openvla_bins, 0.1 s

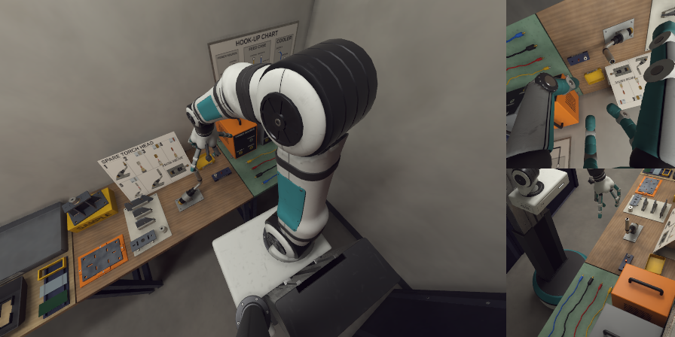R -205 -92 753, -19 31 93, -74 -67 7, 61, tips 0 -42 147, 113 -37 129, 22 29 147, -22 29 147, -113 -37 129. Base. Camera 1006, 0 -56 -83

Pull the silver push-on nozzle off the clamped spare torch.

117 135 134 121 139 155 76 128 128 126 127 128 129 125 124 126 131 125 126 129 128 129 128 128 128
